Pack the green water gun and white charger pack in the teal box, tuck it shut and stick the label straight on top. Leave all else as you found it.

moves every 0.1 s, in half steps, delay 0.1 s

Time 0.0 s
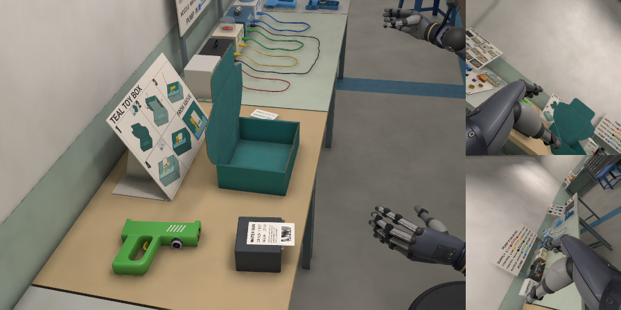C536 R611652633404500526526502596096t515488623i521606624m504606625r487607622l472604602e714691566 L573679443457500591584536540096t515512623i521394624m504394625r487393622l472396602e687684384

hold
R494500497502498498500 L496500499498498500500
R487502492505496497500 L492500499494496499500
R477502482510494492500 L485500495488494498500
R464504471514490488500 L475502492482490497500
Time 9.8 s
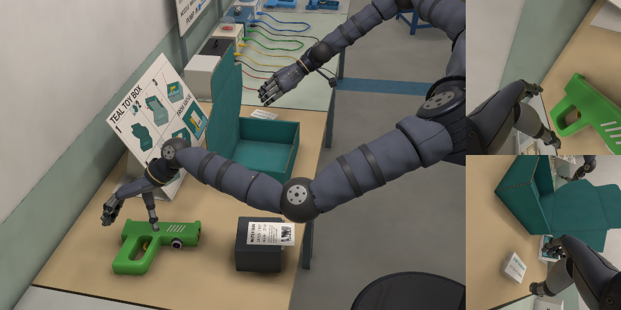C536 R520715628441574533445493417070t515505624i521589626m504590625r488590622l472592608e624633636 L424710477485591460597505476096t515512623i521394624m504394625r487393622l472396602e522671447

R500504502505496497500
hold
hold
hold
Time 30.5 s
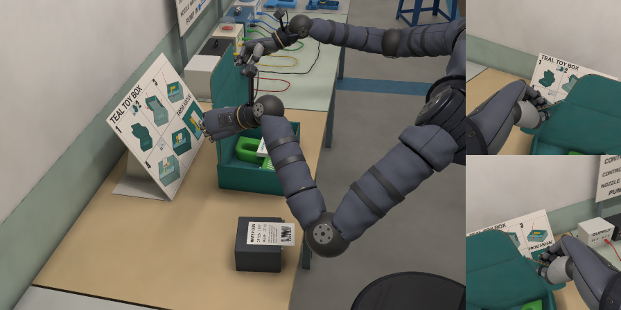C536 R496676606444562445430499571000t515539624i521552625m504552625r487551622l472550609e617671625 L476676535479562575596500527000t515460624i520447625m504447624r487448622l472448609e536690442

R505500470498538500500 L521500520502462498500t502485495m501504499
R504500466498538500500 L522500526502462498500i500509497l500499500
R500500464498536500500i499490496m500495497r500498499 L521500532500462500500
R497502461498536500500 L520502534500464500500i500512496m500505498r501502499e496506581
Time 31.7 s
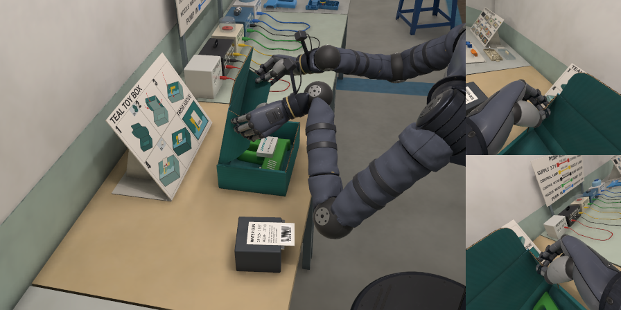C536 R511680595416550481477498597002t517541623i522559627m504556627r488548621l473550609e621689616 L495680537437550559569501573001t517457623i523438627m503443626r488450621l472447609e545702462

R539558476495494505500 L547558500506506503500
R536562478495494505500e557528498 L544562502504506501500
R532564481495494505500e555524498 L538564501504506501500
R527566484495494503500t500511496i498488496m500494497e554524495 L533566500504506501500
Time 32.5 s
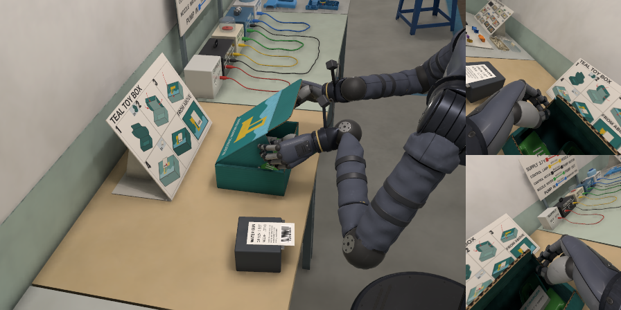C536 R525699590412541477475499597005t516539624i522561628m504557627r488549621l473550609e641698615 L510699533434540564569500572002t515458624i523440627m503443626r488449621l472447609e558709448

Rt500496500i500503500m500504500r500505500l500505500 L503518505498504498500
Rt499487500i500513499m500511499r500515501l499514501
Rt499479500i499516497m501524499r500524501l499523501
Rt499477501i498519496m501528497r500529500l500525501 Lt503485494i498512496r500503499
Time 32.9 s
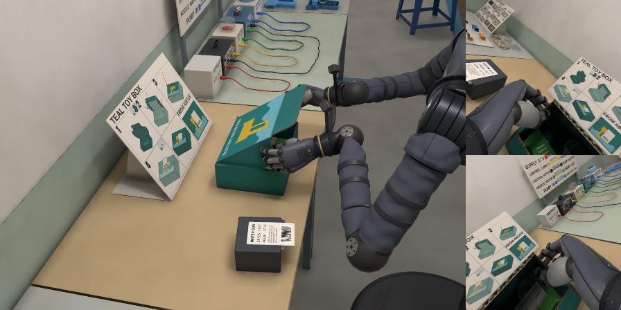C536 R526701590412540476474500597022t516531624i522570627m504565626r487560621l472561609e644698614 L510701533434540564570500572002t516459624i522441626m504443626r488449622l472447609e560710446

Ri499511498m500515498r500517500
Ri500504500m499502499r500508500l501510499
R499504504t500498500i500499501m499496501 Lt504484494r501503499
R499504506
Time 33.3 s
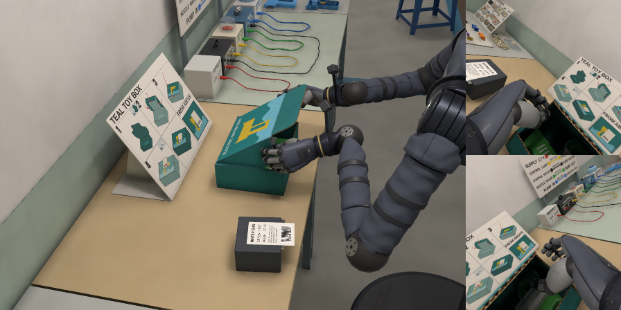C536 R526701590412541476474500597058t515511625i521584625m504584624r487582622l472583609e644698614 L510701533434540564570500572002t516459624i521442626m504444626r487449622l472447609e560710446

Rl500501500
hold
hold
R506500501
R514502502502498500500 Lt503483493i499510497m500505498r500503498
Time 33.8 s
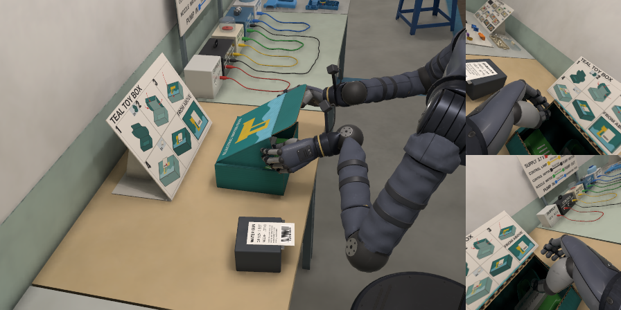C536 R526702591412541476474500597056t515511624i521583625m504583625r487582622l472585609e644698614 L510701533434540564570500572001t517459624i521442626m504444626r488450622l472447609e560710446

R525502508504498501500
R532502514506498499500
R533494520510496500500
R528488527518492499500
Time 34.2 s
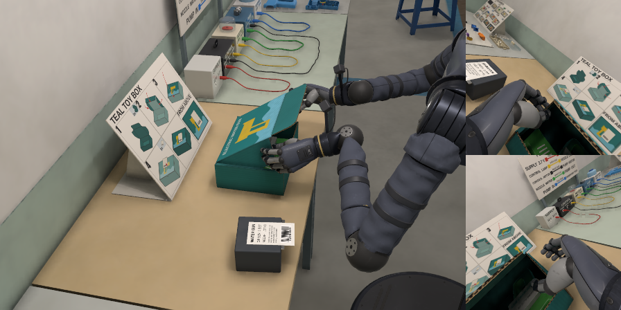C536 R531702593412542476473497596056t515511624i521583625m504583625r487582622l472585609e649697616 L510701533434540564570500572001t516459624i521441627m504444626r487450621l472447609e559710446

R518482538525488498500e528458539
R506474544531488497500e521452542
R499468542533486498500e513452539
R494460535535484498500e508452534
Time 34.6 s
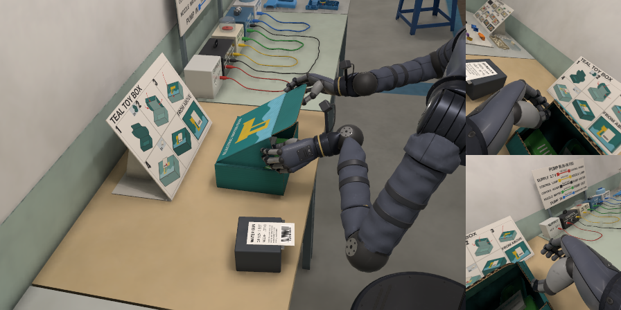C536 R535697601415547478465478591056t515511625i521583625m504583625r487582622l472585609e655689623 L510701533434540564570500571001t516459624i521442627m504444626r487450621l472447609e559710446

R490448521535484498500e499456530
R485436505535486498500e485458528
R477424490535484498500e470462523
R471416479535484498500e460462521
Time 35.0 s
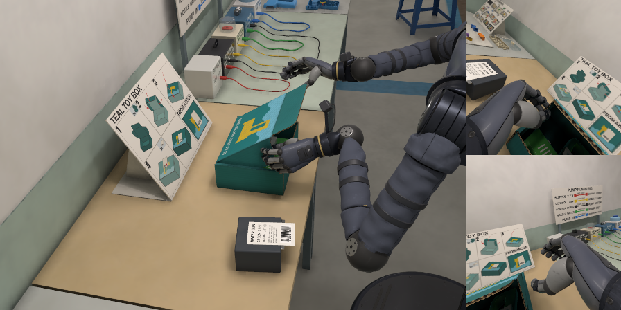C536 R531683604418555482453455576056t515511625i521583625m504583625r487582622l472585609e653678631 L510701533434540564570500571001t517459624i521441627m504444626r487450621l472447609e559710446

R471418467535484498500e451464516
R473428459535486498500e447468511
R477446445535486498500e444478504
R480462429535484498500e440488495
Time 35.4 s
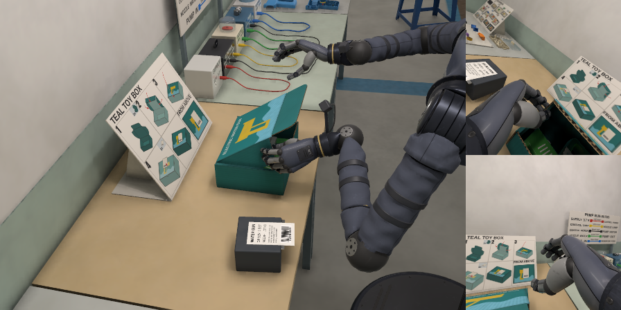C536 R526669597420559488446440559056t515511625i521583625m504583625r487582622l472585609e645672634 L510701533435540564570500571001t517459624i521441627m504444626r487450621l472447609e559710446

R483482414535484498500e435498487
R482494405535484500500e430504480 Lt503488496i500507498m500503499r501502499
R485500400535484500500e427506475 Lt501496499i500503500m500501500r500501500
R485500400535484498500e424504470 Lt500501500i500499500m500499500r500499500l500499500
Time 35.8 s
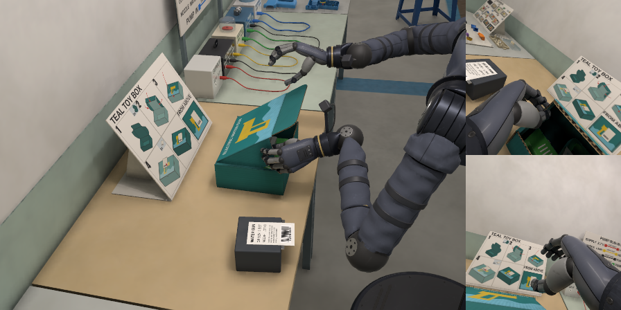C536 R523666578422563494440428535056t515511625i521583625m504583625r487582622l472585609e631671631 L510701533435540564570500571002t517459624i521441627m503444626r488450621l472447609e559710446

R486502404535486498500e427500467 Lt499502500i499498500m500498500r500498500l500498500
R489504411531488497500e431496465 Lt500503500i499496500m500496500r500496500l500496500
R497508426525490498500e446498470 Lt500504500i500496500m500495500r500496500l500495500
R501512447518492499500 L500502500500502500500t499512500i500490498m500489499r500486500l500485500
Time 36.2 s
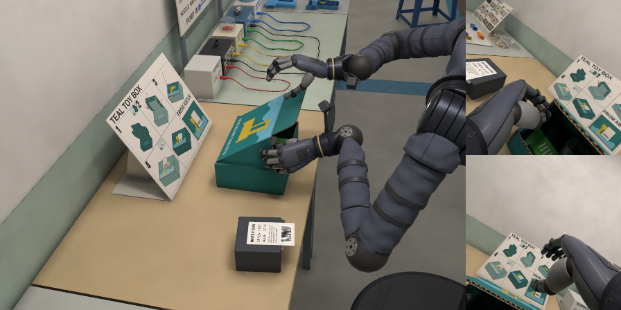C536 R520667557423564503436424508056t515511625i521583625m504583625r487582622l472585609e613671623 L510702533435541564571500571009t517463624i521437627m503440626r487446621l472443609e559710446

R505510470510494500500 L500502498502504502500t499520500i500483498m500483499r500477500l499481501
R506508487t500499500 L499502496502506502500t499526501i500480499m500479500r500473501l499477501
R505506495 L499506494504510503500t499523500i500481500m501479500r500480501l499480500
L497508491504512503500t499515500r500486500l501487499
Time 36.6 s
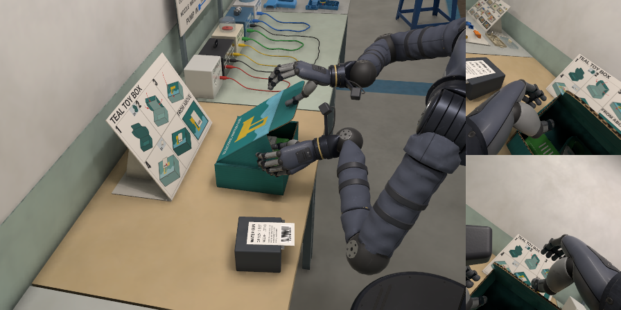C536 R521669553423564504436423503055t515512625i521583625m504583625r487582622l472585609e611672621 L510702533437540567573500568050t516485625i521419626m503421626r487421622l471421610e559709444

L498510489504512503500r500492499l502494499
Rt501498500 L498510489504514503500m500498500
L497508491506514503500r500498500
L497508491506514503500
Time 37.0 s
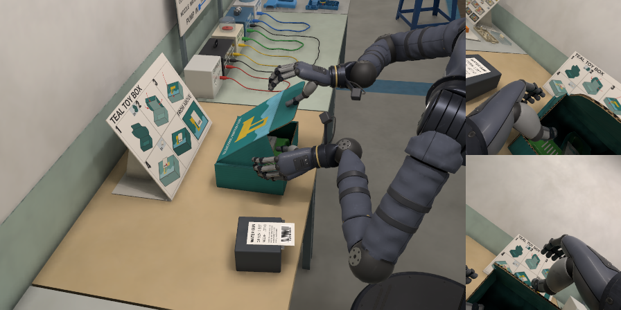C536 R521669553424564504436423503055t515512625i521583625m504583625r487582622l472585609e611672621 L510704531444536575580500560070t515496625i521410626m504410625r487410621l473411609e559705433

Rt501498500 L497510491504514503500
L498510489504512503500e491476462
Rt501497500 L496512489504512503500
L496514489504510503500
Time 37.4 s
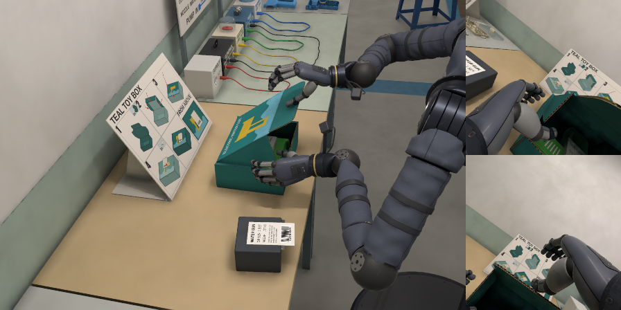C536 R521669553424564504436423503056t515512625i521583625m504583625r487582622l472585609e611672621 L510706530450533580585500553070t515496625i521410626m504410625r487410622l473411609e558702427

L494516489502508500500
L494516491e513498482
L492516490500502502500e520506489
L494518491e520508491
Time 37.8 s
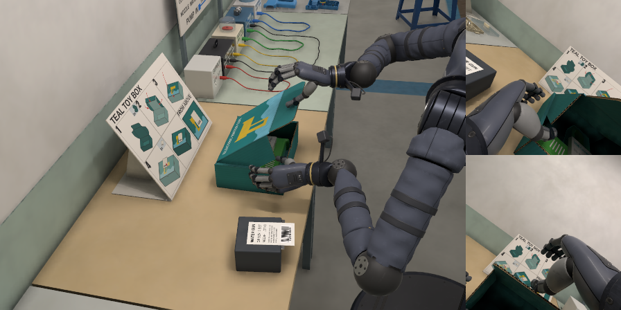C536 R521669553424564504436423503057t515511625i521583625m504583625r487582622l472585609e611672621 L508709528454531583587499549070t515496625i521410626m504410625r487410622l473411609e559699422

Rt500499499 L495512493e517506495
L497508495e514506499
Le510504500
Rt500499500
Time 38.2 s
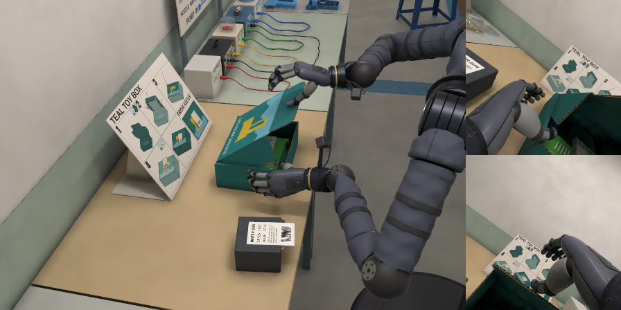C536 R521669553423564504436423503057t515511624i521583625m504583625r487582622l472585609e611672621 L507712526454531583588500548070t515496625i521410626m504410625r487410622l473411609e562701421

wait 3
R500500498
R501498496t500499501
hold
hold
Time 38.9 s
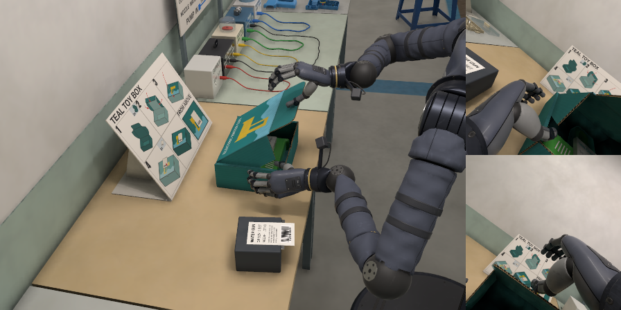C536 R521669552424564504436423503057t515511624i521583625m504583625r487582622l472585609e611672621 L507712526454531583587500548070t515496625i521410626m504410625r487410622l473411609e563701421

R502500500
Rt500501500
hold
L498500502
L493502505e509510508
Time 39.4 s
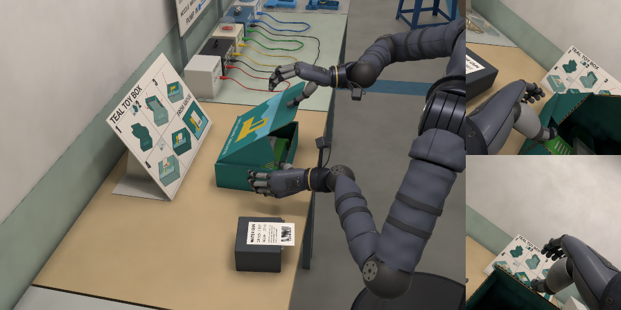C536 R521669552423564504436423503056t515511625i521583625m504583625r487582622l472585609e611672621 L507712526454531583587500548070t515496625i521410626m504410625r487410622l473411609e563701421

R500502500 L486506508e512514512
R504506501t500500499 L484508511e510514514
R508514499 L482510511e504510513
R513524498500502500500 L484514511500502500500
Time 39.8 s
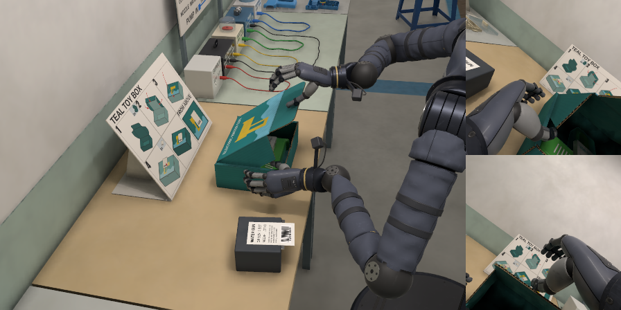C536 R522669552423564504436423503055t515513624i521583625m504583625r487582622l472585609e611673621 L504713528454531583587500548070t515496625i521410626m504410625r487410622l473411609e564703423

R519534497t500498500 L486516508
R521540496 L493516505e513512508
R517546497t500497500e520522500 L498514502e521516510
R513550498t499497500e520520500 L498514502e521514508
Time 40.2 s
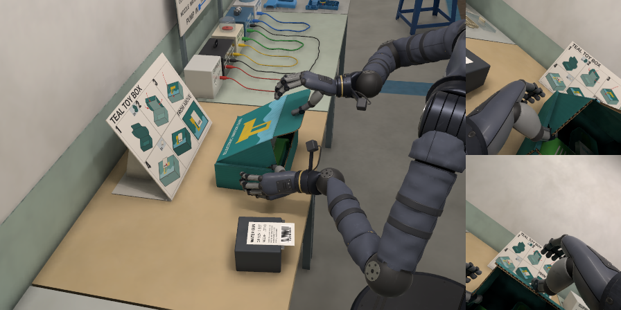C536 R526677551423564505436423504054t515513624i521583625m504583625r487582622l472585609e614677620 L502716530455531584588500548072t516497624i521410626m504410625r487410622l473411609e565705425

R502554500t500495500 L498512502
R491558503t499492501 L498512502
R481556507t500490501 Lt496498500
R472552507t500489501 Lt494498500
